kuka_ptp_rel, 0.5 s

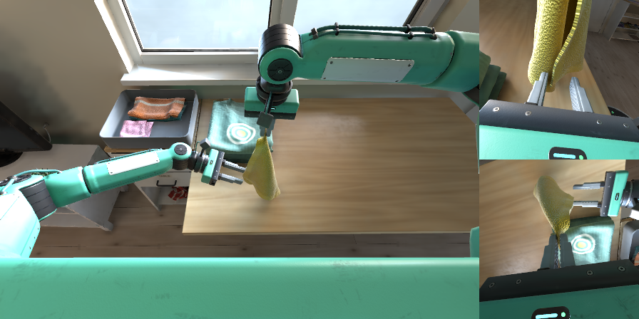R joints 97 30 -90 117 91 -90 -90, 493 -67 1076, 10 0 -99, 7 100 1, 5. L joints 49 39 -82 96 136 -39 -91, 485 -1 865, -16 -94 -31, -99 17 0, 36. Torso joints 679. Base. Head 0 54. Camera 128 1 1460, 58 0 -81, 0 -100 0

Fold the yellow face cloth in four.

R: GRIP(6.9)
L: PTP_REL {A1 -0.54, A2 -0.91, A3 -0.79, A4 1.36, A5 -1.63, A6 2.28, A7 1.33}
L: GRIP(32.9)
